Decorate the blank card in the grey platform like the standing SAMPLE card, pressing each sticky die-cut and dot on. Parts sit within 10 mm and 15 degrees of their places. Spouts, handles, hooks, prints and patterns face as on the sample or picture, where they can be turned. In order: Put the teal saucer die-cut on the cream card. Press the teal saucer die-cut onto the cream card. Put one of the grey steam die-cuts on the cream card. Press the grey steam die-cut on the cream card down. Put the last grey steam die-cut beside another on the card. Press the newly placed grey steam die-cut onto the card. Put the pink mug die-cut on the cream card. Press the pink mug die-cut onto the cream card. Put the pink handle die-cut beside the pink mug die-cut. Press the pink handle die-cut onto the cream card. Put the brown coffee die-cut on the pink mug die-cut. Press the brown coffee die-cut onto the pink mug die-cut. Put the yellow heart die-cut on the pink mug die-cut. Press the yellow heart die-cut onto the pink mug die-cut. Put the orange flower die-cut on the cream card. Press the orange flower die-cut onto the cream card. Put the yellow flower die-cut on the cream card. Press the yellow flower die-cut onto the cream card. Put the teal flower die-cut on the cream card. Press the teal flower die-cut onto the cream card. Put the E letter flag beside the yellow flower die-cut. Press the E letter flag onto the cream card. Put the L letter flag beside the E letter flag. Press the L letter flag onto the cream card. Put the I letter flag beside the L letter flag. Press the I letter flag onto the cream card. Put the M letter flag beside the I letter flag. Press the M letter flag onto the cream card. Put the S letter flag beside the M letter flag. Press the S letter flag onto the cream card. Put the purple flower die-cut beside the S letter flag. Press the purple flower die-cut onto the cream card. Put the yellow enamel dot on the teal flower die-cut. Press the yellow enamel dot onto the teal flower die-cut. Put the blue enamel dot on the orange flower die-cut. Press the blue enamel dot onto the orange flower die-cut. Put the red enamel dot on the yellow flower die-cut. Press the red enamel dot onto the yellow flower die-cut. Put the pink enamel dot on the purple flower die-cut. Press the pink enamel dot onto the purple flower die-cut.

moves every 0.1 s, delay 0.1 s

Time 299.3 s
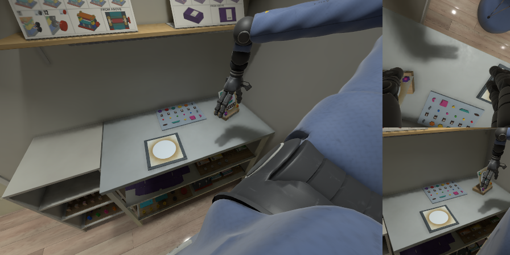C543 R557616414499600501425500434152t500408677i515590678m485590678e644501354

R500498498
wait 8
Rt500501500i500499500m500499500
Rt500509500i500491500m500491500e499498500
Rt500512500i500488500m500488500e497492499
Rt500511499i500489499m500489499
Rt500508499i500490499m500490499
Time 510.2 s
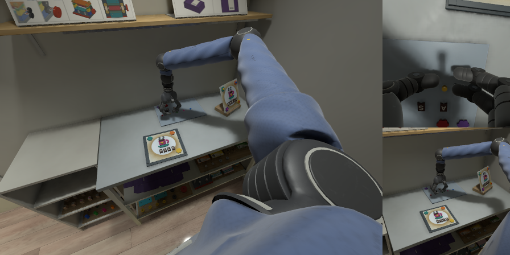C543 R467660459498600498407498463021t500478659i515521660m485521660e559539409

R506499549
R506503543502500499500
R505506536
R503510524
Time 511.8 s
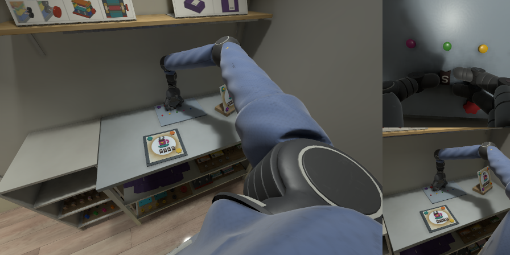C543 R470671486500600500408500461021t500478659i515521660m485521660e541546410

hold
hold
Rt500504500i500496500m500496500
Rt500505500i500495500m500495500
hold
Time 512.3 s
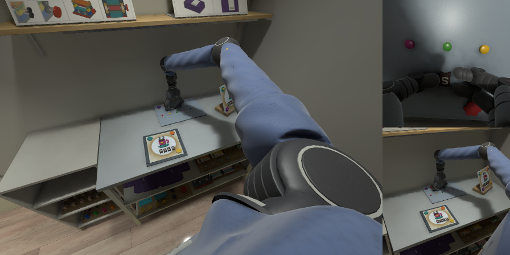C543 R470671486500600500408500461019t500479659i515520660m485520660e541547410

Rt500499500i500495500m500495500
Rt500499500i500499500m500499500
Rt500502498i500499499m500499499
hold
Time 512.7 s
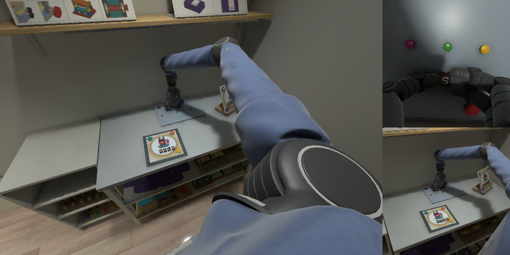C543 R470671486500600500408500461014t500480659i515516660m485516660e541547410

Rt500504498i500498499m500498499
Rt500503499
hold
R500497499
hold
R500497498
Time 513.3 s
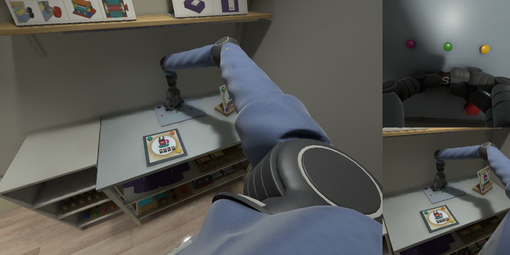C543 R470671486500600500408500461012t500482658i515516660m485515660e541547410

hold
Ri500498499
Rt500503499i500497499m500498499
R500497499t500504499m500497499
hold
R500496498501499499500t500505498i500496498m500496499
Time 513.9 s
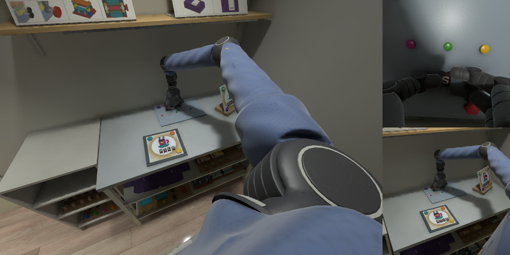C543 R470671486500600500408500461011t500482658i515515660m485515660e541547410

R500496498501496500500i500495498m500495498e492499500
R500496498500494500500t500506497i500494498
R500496498500494500500t500507496m500494497
R501498498500494500500i500494497
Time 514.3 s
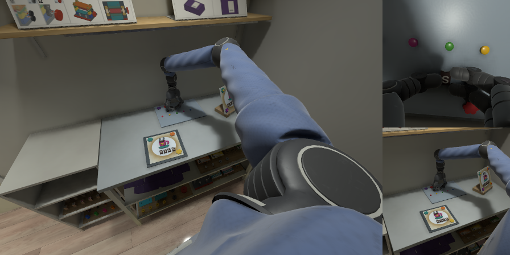C543 R470672486500600500410500457011t500482659i515515660m485515660e541547410

R501496499500496500500
R500496499500498500500
hold
hold
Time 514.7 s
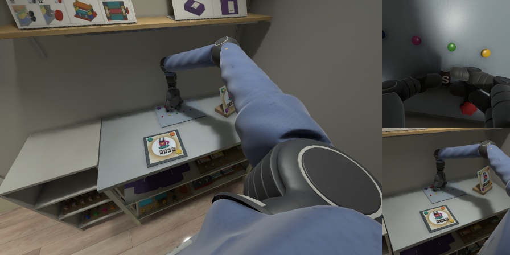C543 R470672486500600500413500451011t500482659i515515660m485515660e541547410

hold
hold
R501498498
R501497498
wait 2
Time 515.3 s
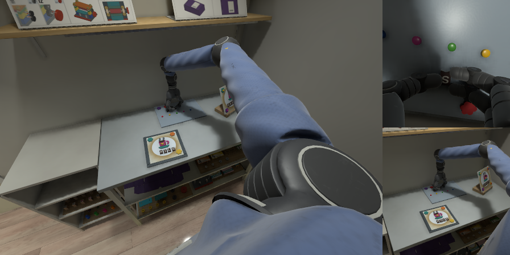C543 R470672486500600500413500451011t500482659i515515660m485515660e541546410

hold
R500490495t500506497i500495498m500496498
R499481490t500505497i500496498
R497478480t500504498i500497499m500497499
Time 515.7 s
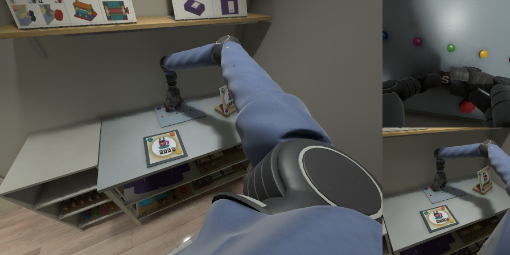C543 R470669484500600500413500451011t500482659i515515660m485515660e542546409

R496480468500501500500t500503498m500498499
R495487458500502500500
R492493451499502500500i500498499
R492497448499502500500t500502499
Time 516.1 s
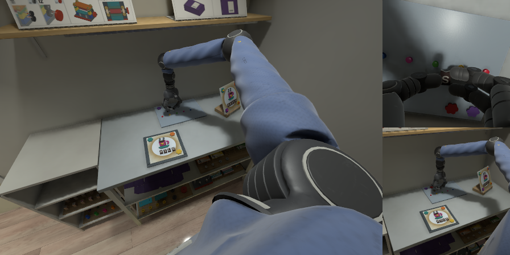C543 R468663470500600501412500453011t500482659i515515660m485515660e551541409

R492498447499503500500
R492499447
R491499446499502500500m500499500e507501498
R491499446499502499500e503501499
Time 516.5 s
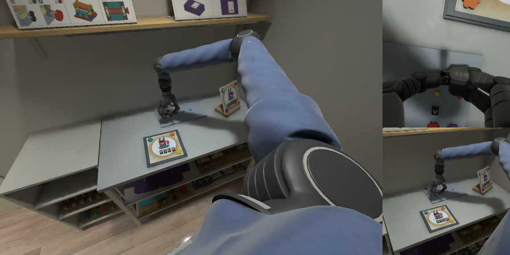C543 R464662448500600501410500456011t500482659i515515660m485515660e560541409

R492498446499502499500e501503500
R492497446499503500500e501500500
R493500446
R492499447499502500500
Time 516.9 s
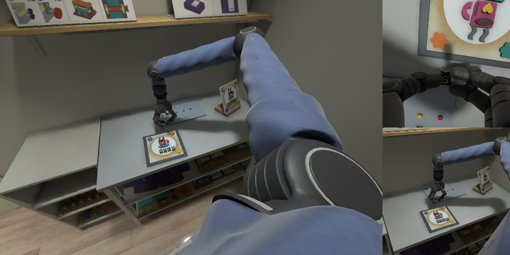C543 R461660425500600501409501459011t500482659i515515660m485515660e562538408

R492499447499502500500
R492499447499502500500e491502501
R492499448499502500500e488501501
R491499448499503500500e485502501
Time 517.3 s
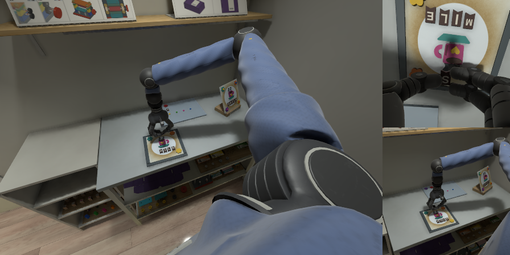C543 R458660402500600501407500462011t500482659i515515660m485515660e560538409

R492500449e483504501
R493502455499502500500e483505501
R494506462
R496511473499501500500
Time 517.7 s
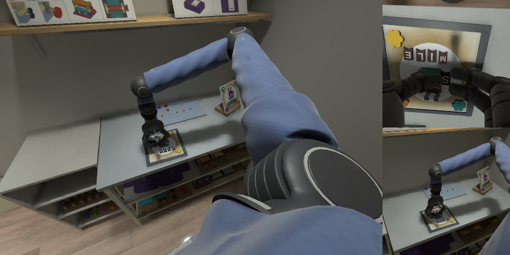C543 R454661382500600501406500465011t500482659i515515660m485515660e552538409

R498512482
R499507491
R500502497500501500500
R500499499
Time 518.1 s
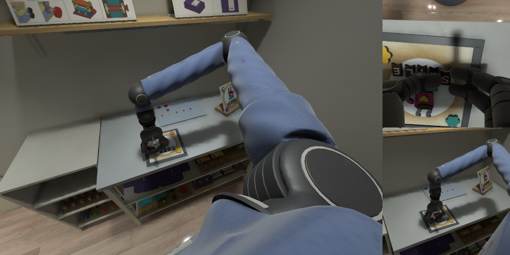C543 R454665376500600500406500466011t500482659i515515660m485515660e548542410

R500498499500500500500
R500499499
R499503498
R498507498
R499508498
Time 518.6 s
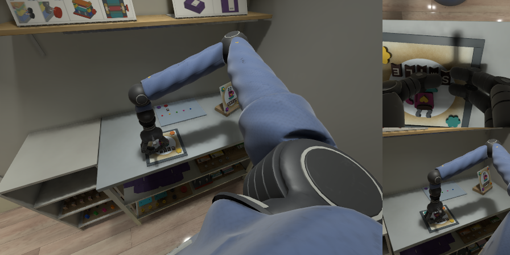C543 R453666376500600500406500466011t500482659i515515660m485515660e548542410

R500506499
R500504499
R500502499t500501499i500499499
Rt500501500i500499500
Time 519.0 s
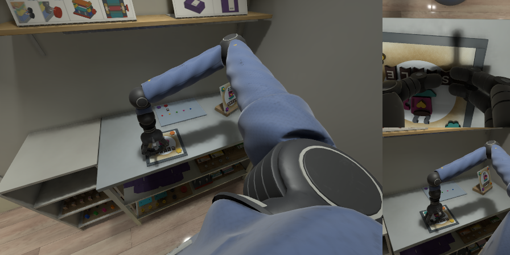C543 R453670376500600500406500466011t500482659i515515660m485515660e547544410

R499500498t500499500i500501500m500501500
Rt500497500i500502500m500502500
Ri500503500m500503500
Rt500497501
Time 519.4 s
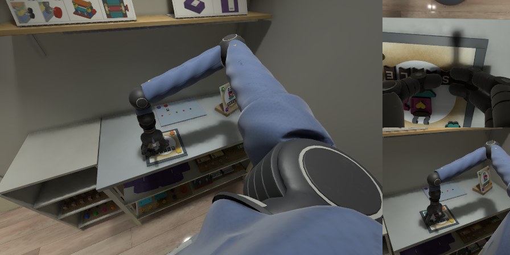C543 R453670376500600500406500466012t500481658i515516660m485516661e547545410

hold
hold
R501495499t500497502
R500491499500500501500
R493492497499500503500t500500501i500501500m500501500e506497500
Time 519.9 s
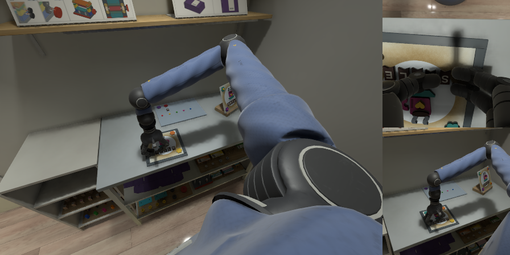C543 R453669376500600500406500466017t500479659i515518660m485518661e547544410

R488496495498500505500t500502499
R491501496
R497505498
R500506498
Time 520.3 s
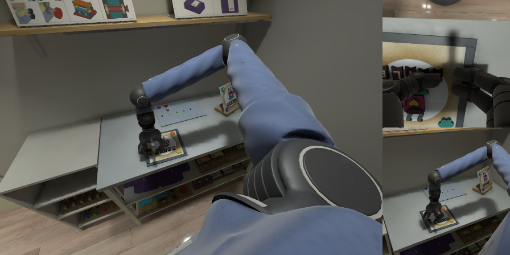C543 R450669375496600498406495466017t500479659i515519661m485519661e548544410

R500505498
R500503498m500500499
Rt500500501
R500502499
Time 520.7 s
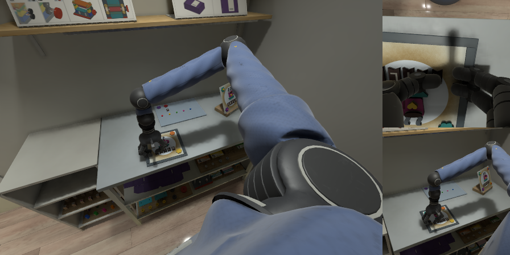C543 R449670375496600498406495466016t500480657i515519661m485519660e547546410

Rt500500502
R500500499
R499492501t500499503
R499483505t500494502i500504499m500505500
R499477516t500490500i500509499m500509500
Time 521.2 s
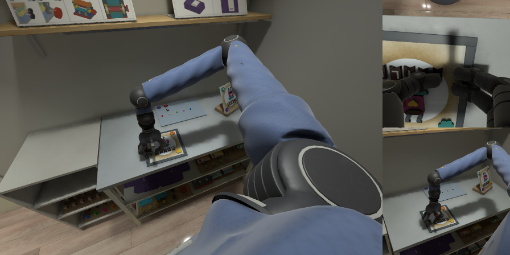C543 R449668375496600498406495466017t500480659i515519660m485519660e548545410

R497477528501500499500e508486499
R495483540e505489499
R494491548501499499500e502493499
R495496552501499499500
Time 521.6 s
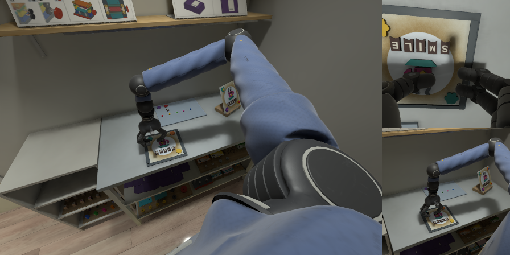C543 R448661390497600499406496466034t500471659i515527660m485527660e551540410

R495498553502499499500
R495499552
R495499552502500499500e489499500
R495499553502500498500
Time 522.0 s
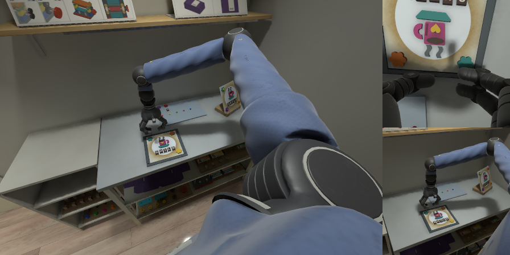C543 R446660413498600499406498465035t500470659i515528660m485528660e550539409

R494498553503499499500
R494498552503499499500
R494498552e478501500
R494499552502500499500e474500499
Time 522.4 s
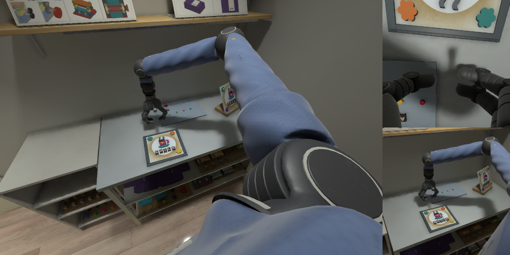C543 R443660437500600501407501464035t500470659i515528660m485528660e544538409

R494499553503499499500
R495499553
R494498553502499499500
R494499553
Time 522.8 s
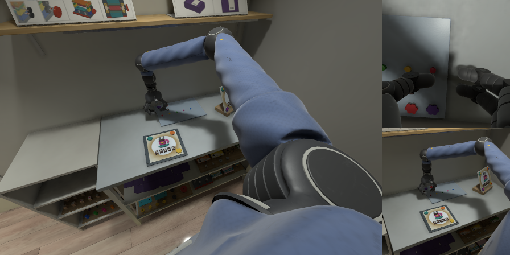C543 R441660461502600502407502463035t500470659i515528660m485528660e533538408

R494499551503500499500
R495502546503500499500
R496506539503499499500e451518490
R497511527
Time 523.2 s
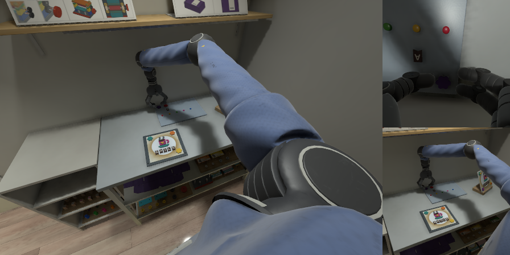C543 R439661483503600503407504462035t500470659i515528660m485528660e516543406

R497512515503500499500
R500508505
R500502500
hold
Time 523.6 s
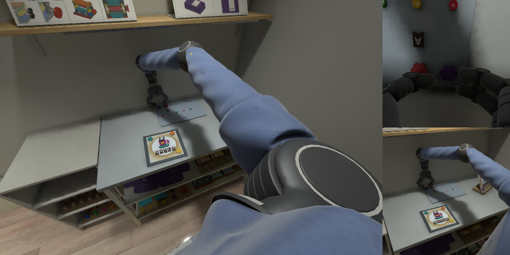C543 R439666489504600505408506462035t500470659i515528660m485528660e505549404

hold
R499503497
R499508496
R500510496
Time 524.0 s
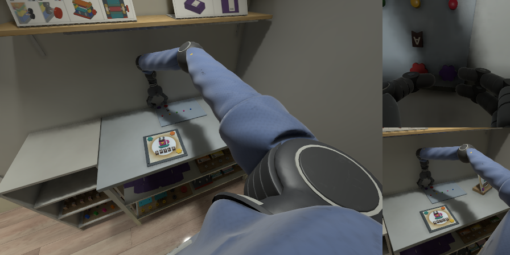C543 R438668489504600506408506462035t500470659i515528660m485528660e505549404

R500508498
R500506498
R501503497
R501500498
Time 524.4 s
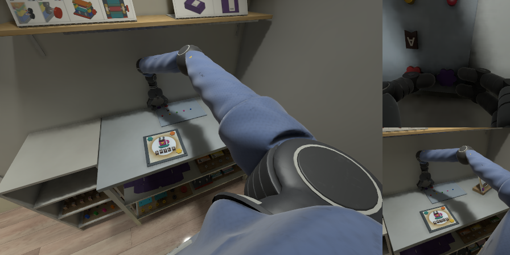C543 R438672489504600506408506462035t500470659i515528659m485528660e505552403

Ri500501501
hold
Rt500505500i500497501m500496500
Ri500490501m500490500
Rt500505500m500495500
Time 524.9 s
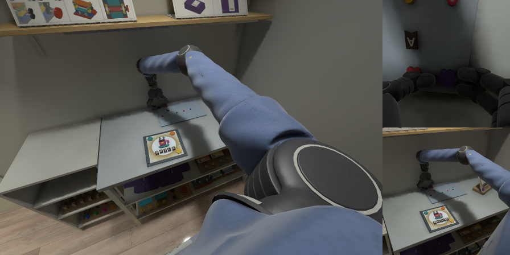C543 R438672489504600506408506462033t500471659i515527659m485527660e505552404

Rt500498500i500495500m500495500
Rt500499499i500501500m500499500
Rt500501498i500499499m500498499
Rt500502499m500499499
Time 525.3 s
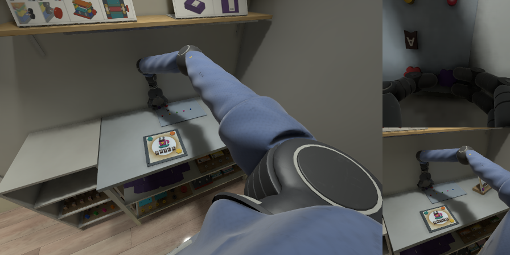C543 R438672489504600506408506462024t500473659i515520660m485520660e504553404

R501499498t500503499i500498500m500498499
hold
Rt500503500
Ri500497499m500497499
Rt500504499m500496499
R501498498i500496499
hold
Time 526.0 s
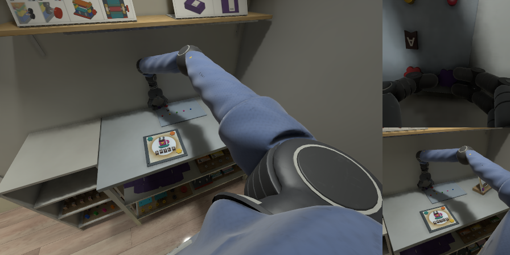C543 R438672489504600506408506462023t500475658i515520659m485520660e505553404

hold
R500498498
R500497498t500506498i500495499m500494498
hold
Rt500508497i500494498m500493497
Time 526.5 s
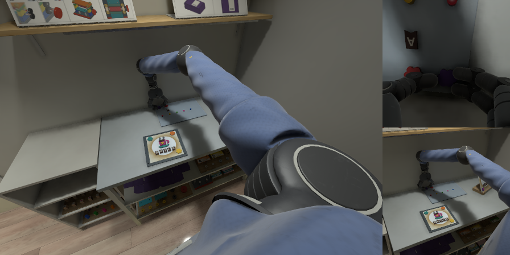C543 R438672489504600506408506462022t500475659i515520660m485520660e505552404

hold
Rt500509496i500493497m500492497
hold
R500497498
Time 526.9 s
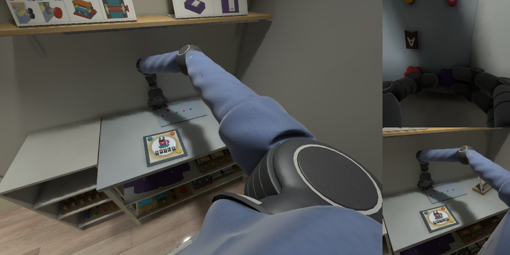C543 R438671489504600506408506462022t500475659i515520660m485519661e505552404

R501497498500499500500
hold
R501496498500498500500
R500496498500497500500
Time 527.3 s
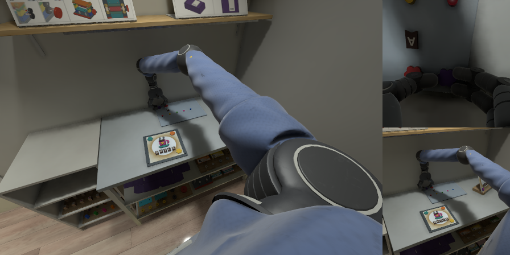C543 R438671489504600506408506461022t500475659i515519660m485519661e505552404

R500496498500497500500
R500495497500497500500
R501495498
R501496498501499500500i500495499
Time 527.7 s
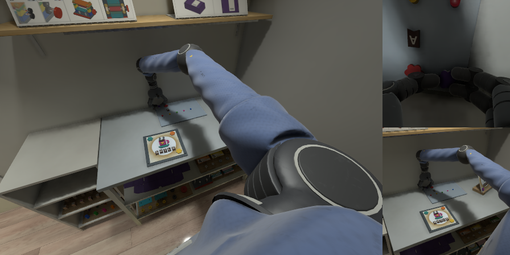C543 R438670489504600506410506457016t500478658i515517659m485516660e505551404

Rt500505498i500496499
R501498498500500500500t500504498i500497499m500497498
Rt500503498i500498499m500498499
Rt500502499i500499500m500499500
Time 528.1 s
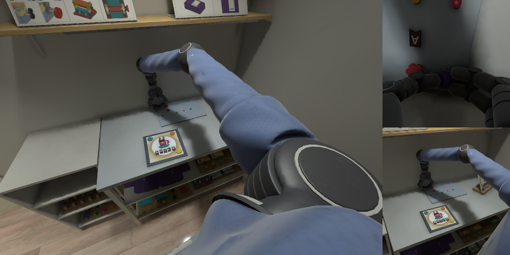C543 R438670489504600507410506457015t500479658i515516659m485515660e506550404

R500497497t500501499
R501489495i500499500m500499500
R502481490
R503478480m500499499
